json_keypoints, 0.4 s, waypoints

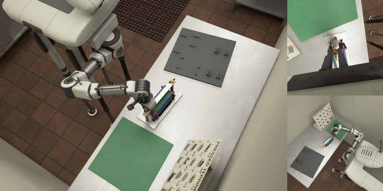R 593 -207 170, 0 -1 -100, -99 12 0, 17. Base. Camera 964 -615 1416, -30 33 -89, 85 53 -9
{"arm": {"points": [592.9, -205.0, 290.5, 611.5, -208.8, 170.6, 574.9, -204.2, 170.4]}, "base": [0.0, 0.0, 0.000]}

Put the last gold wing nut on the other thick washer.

{"arm": {"points": [591.1, -211.5, 285.9, 605.8, -213.8, 165.9, 577.1, -210.3, 165.8]}, "base": [-0.1, 0.0, 0.000]}
